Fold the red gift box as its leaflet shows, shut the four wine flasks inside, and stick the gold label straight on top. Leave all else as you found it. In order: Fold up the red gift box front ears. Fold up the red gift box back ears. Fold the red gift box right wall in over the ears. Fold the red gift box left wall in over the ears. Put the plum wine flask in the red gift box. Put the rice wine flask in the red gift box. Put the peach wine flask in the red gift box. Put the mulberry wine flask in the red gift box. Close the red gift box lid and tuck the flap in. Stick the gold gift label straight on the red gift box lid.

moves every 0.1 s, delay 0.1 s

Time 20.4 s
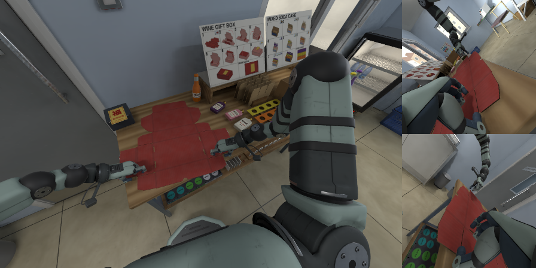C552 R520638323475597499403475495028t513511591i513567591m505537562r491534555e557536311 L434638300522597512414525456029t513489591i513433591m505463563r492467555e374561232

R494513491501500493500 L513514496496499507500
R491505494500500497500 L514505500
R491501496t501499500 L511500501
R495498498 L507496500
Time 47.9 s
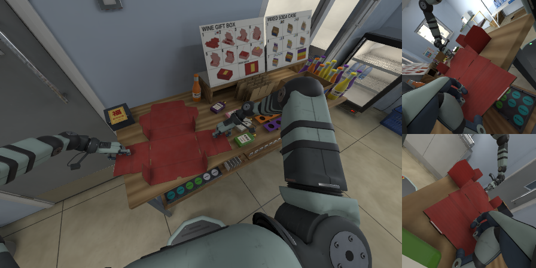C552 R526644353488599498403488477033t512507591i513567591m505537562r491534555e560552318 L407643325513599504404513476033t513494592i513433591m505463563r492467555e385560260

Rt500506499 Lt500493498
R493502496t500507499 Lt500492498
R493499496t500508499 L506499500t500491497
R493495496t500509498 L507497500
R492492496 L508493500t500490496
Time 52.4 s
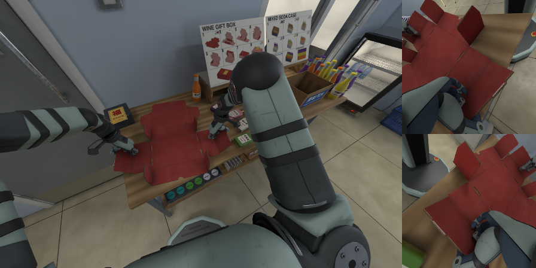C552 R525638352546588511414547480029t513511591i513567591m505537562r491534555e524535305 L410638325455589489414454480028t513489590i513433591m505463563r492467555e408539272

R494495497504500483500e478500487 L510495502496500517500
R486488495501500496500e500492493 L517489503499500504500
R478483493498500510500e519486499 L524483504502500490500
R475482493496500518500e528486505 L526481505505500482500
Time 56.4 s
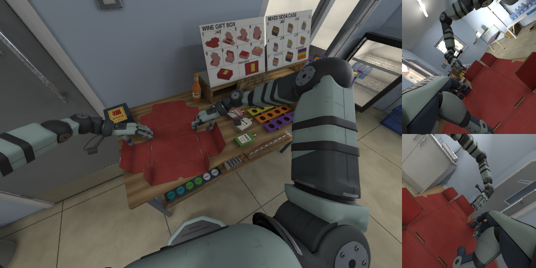C552 R499618346467594492408466478029t512511590i513568592m505537562r491534555e561539311 L437618331533594509409534478081t513509604i517414605m504417606r490418604e386555258

Rt501500501i500500501m500500501 Lm500496500
Rt501497507i500505508m500501510r500499504
Rt502490512i502513512m499509527r500501521
Rt500483511i503517510m498533539r498523542
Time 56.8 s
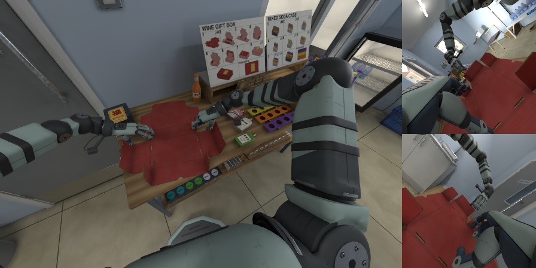C552 R499618346467594492408466478030t513510592i513570594m505536565r491534556e561539311 L437618331533594509409534478081t513510603i517414605m503410605r490410602e386555258

Rt501482506i504512505m498550531r498546542
Rt501489502m499538516r497554525
Rt499496500i502503500m500522502r500533506
Rt498499500m500510500r500517498
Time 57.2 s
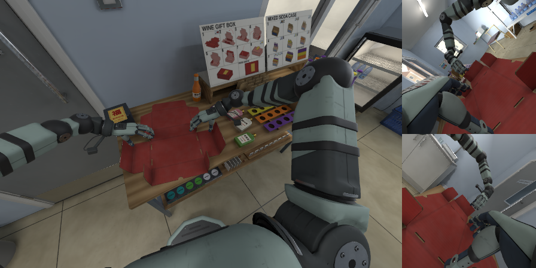C552 R499618346467594492408466478080t514491604i517587605m503579606r489573604e561539311 L437618331533594509409534478081t513510603i517414605m503410605r490410602e386555258

Rr501507498
R501499497501500500500t499506501i500494501m500495500r500500499 L503500499499499501500
R503497492503500500500t500510501i500490501m500489500r500493500 L507499500499497502500
R505493483505500500500t500511501i500489501m500489500r500490500 L515498500498494503500
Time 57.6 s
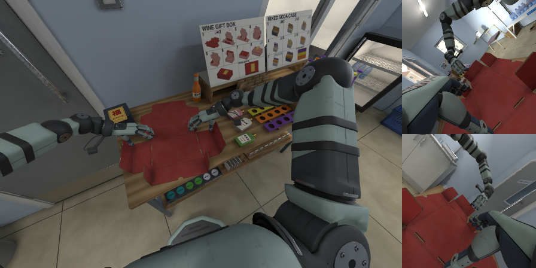C552 R499618345467594492408466478081t513491604i517588605m503587606r489589602e561539311 L437618331533594508409534478081t513510603i517414605m503410605r490410602e386555258

R509489471508500499500t500510500i500490500m500491500r500489500 L525496501496489505500
R512487463511501498500t500510500i500490500m500491500r500489500 L532496502495486507500
R513487460512501496500t500511500i500489500m500489500r500489500 L535497502494484508500
R511491462512501495500t500511500i500489500m500489500r500489500 L535501503494483509500
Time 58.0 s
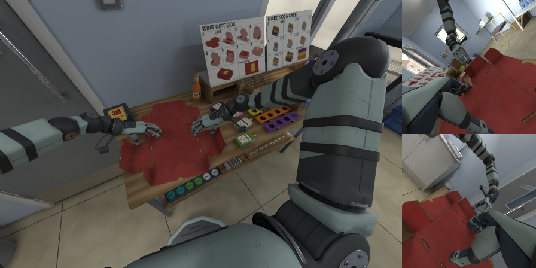C552 R502615337468595501408469476059t513503605i517575606m503575606r489577602e561527303 L444618331527596507410528466081t513510603i517414605m504410605r490410602e388550259

R508498468512502493500t500504500i500499500m500499500r500494500 L533508505495483509500e520491519
R505504474512503491500t501518497i500491499m500495499r500494500 L530517506495484509500
R502509480511503490500t500499500i500497500m500497500r500499500 L526527506495484509500
R500512484509503490500t500501500m500495500r500497500 L523532506496484508500
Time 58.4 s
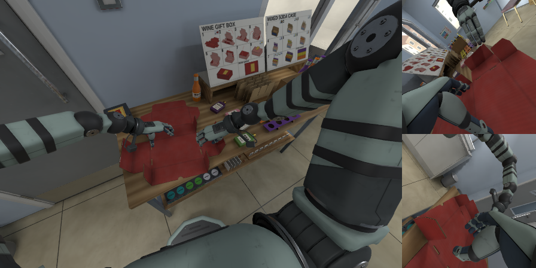C552 R506613323478595521405484474038t513516605i517565605m503566605r489565602e555514290 L459621334511599503420510441081t513510603i517414605m504410605r490410602e396546266

R500514488507503492500m500498500 L519533505498486507500
R500515492505502494500 L513530504499490505500
R499517495503501496500 L507526501499495503500
R498517498 L502522500
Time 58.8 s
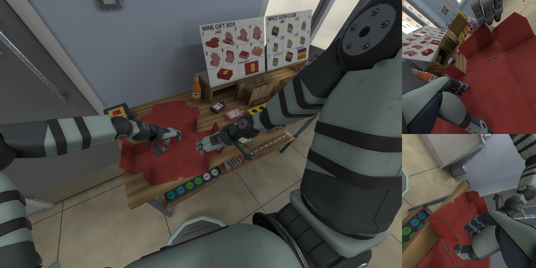C552 R506619318491594532403498477033t513517605i517562606m503562605r489563602e547511286 L466635336500600500432500426081t513510603i517414605m504410605r490410602e407548276

R498515499 L500520500
R499512500 L500517499
R499509500 L499516497
R500506501 L499517497i500496498
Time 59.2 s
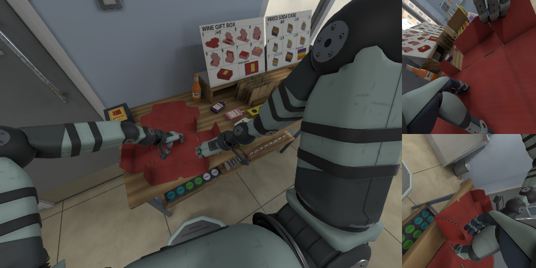C552 R506625318492594533403500477033t513517605i517562606m503562605r489562602e545515293 L467641337500600501433501425081t513510603i517414605m504411604r490410602e408552280

R500503502 Li501495498m500499502
Li501494498
Lt501498501i501494498
Li500495498m500496502
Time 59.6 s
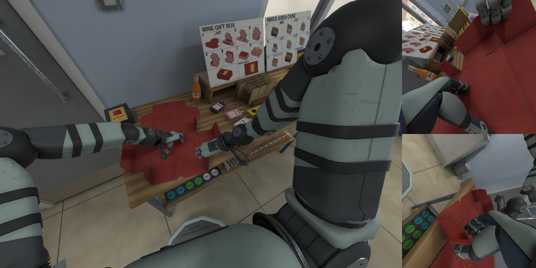C552 R506627319492594533403500477033t513517605i517562606m503562605r489562602e544517295 L468641338501600503434503425081t512512603i518413605m504413604r490410602e408553280

Lt501497501i500499499
Lt501496501i500501500
R500500502 Lm499495502
Li500499500m499494503
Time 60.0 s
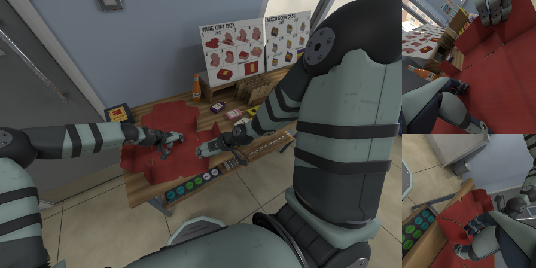C552 R506627319492594533403500477033t513517605i517562606m503562605r489562602e545517295 L468641338501600503434503425081t512513602i518412605m504413604r490410602e408553280

Lt501495501
Lt501495502m499494502
R501501502 Lm499494501
Rt504502500i500497500 Lm499494500
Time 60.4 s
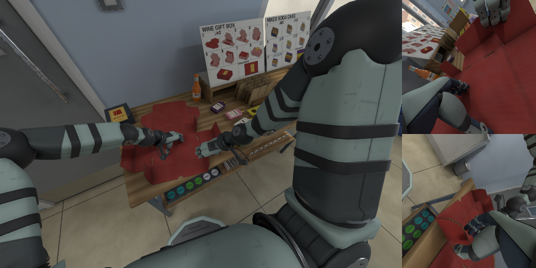C552 R506627320492594533403500477033t513517605i517562606m503562605r489562602e545517296 L468641338502600504433504425081t512511603i518411604m504412606r490410602e408553281

Rt505515500i501491501 Lt501496501m499493500
Rt505525496i500482495
Rt503522496i500482494
Ri499483493 Lm499492500
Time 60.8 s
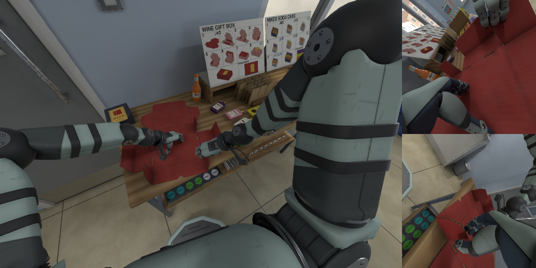C552 R506627320492594533403500477016t517529604i518553606m503562605r489562602e545517296 L467641338501600504434504425081t512511603i518411604m503412606r490410602e407553280

Rt502510497i499485492 Lt502496501m499492499
Rt502515494i499484491
Rt502522491i498485491
Rt502527486 Lt502495501
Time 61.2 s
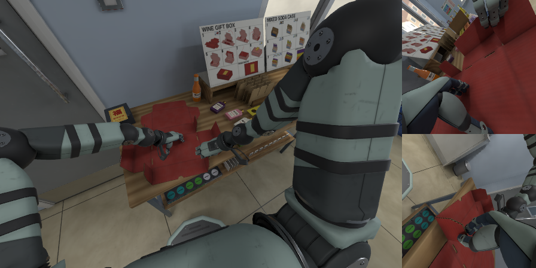C552 R506627320492594533403500477006t519534604i518545602m503562605r489562602e545517296 L467641338501600503433503425081t512511603i518411604m504411606r490410602e408553280

Rt502529484i498485491 Lm499491500
R500501501500500500500t502527484i496483490 Lt502494502
Lt502494501
R501501501 Lt502495501m498492500
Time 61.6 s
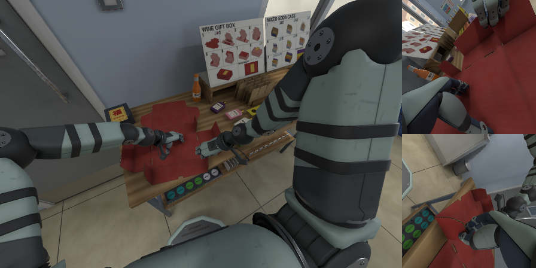C552 R506627320492594534403500477004t519538603i520548603m503562605r489562602e545517296 L467641338501600503433503425081t513510603i518411604m504411605r490410602e408553281

Lt502496500
Lm498492499
hold
R499500503
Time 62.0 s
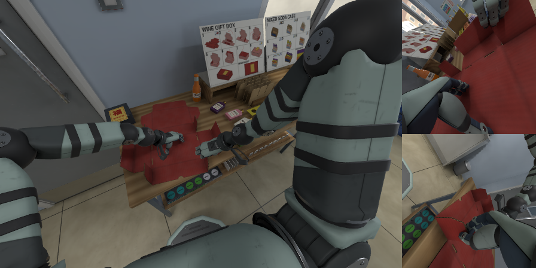C552 R506627320492594534403500477004t519539603i519548603m503562605r489562602e545517296 L467641338501600503433502426081t513510602i518411604m504410605r490410602e408553281

R497499504
R496497508
R497497512
R497497515 Lm499494501
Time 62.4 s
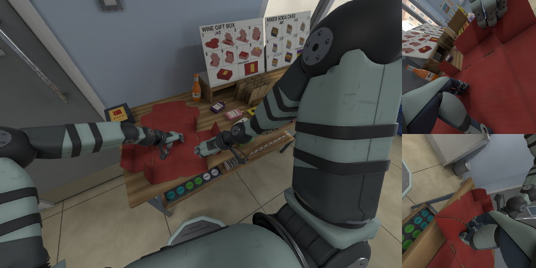C552 R505626320492594533403500477004t519539603i519548603m503562605r489562602e544517295 L467641338500600502433502426081t513510602i518411604m503409604r490410602e408553281

R497498518 Lm499495501
R496499520 Lm499496501
R495501522 Lm500497501
R495504522 Lm501498501
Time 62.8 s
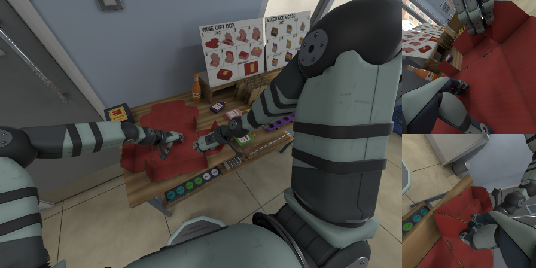C552 R503625327492594533403500477003t520539603i520549603m503562605r489562602e543518296 L467641338500600502434502425081t513509602i518411604m502407605r490410602e408553281

R495507522 Lm502499501
R496510522 Lm502500501
R496513520
R497515518 Lm502501501
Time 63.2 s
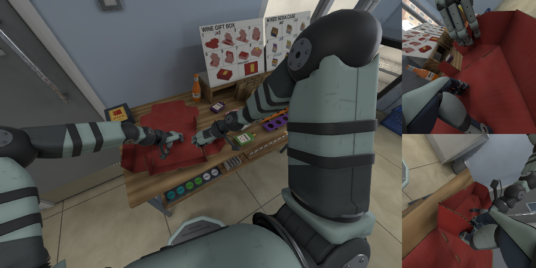C552 R501627334492594533403500477003t519540602i520549603m503562605r489562602e542521300 L467641339500600502434502425081t513509602i518411604m502407605r490410602e408553281

R498516515 Lm502502501
R498517513 Lm502502501
R499518510 Lm502503502
R500516507
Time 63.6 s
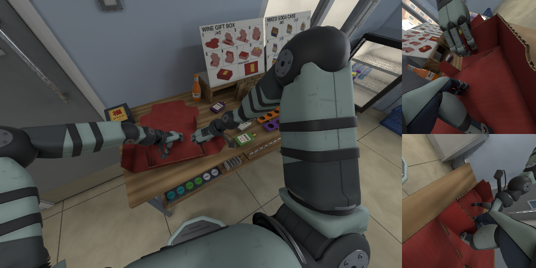C552 R500631339492594533403500477003t518540602i519549603m503562605r489562602e541526305 L467641339500600502434502425081t513509602i518411604m502407605r490410602e408553281

R501513505 Lm502504502
R501510503 Lm502504502
R501508501 Lt500496501m502505502
R501506500
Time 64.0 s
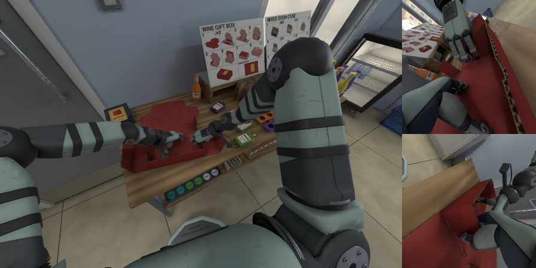C552 R499636342492594533403500477003t517540602i519549603m503562605r489562602e541530308 L467641338500600502434502425081t514510602i518411604m503408605r490410602e408553280

Lm502506502
Lt499496501
hold
Rt505517491i498485493 Lm502506503
R501502500t502505498i499495499 Lt499495501m503507503
R502500499t500499500i499500500
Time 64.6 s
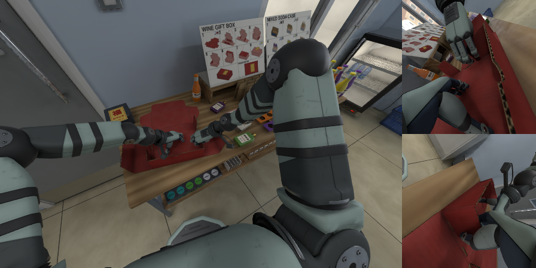C552 R499637342492594534403500477003t517540602i520549603m503562605r489562602e541530308 L467641338500600502434502425081t514511602i518411604m503409605r490410602e408553280

R502499499i499501500m500501500r500501500
R501499500m500502500r500502500 Lt498495501m502508503
R500498501t500500499i500501500m500502500
R500496502t499493501i500505501m500504500r500504500
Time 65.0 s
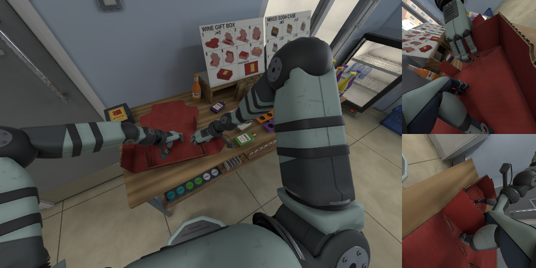C552 R500636342492594533403500477006t517538603i520551604m503562605r489563602e541530307 L467641339500600502434502425081t514511602i518411604m503408605r490410602e408553280

R499496505t497483502i499511501m500507500r500507500 Lm503509503
R498497512t497481502i499511501
R495496522499499500500t497486501i498507501m500503500r500503500 Lt498495501
R493493531498499500500t498492500i499502501m500499500r500499500 Lm503510502
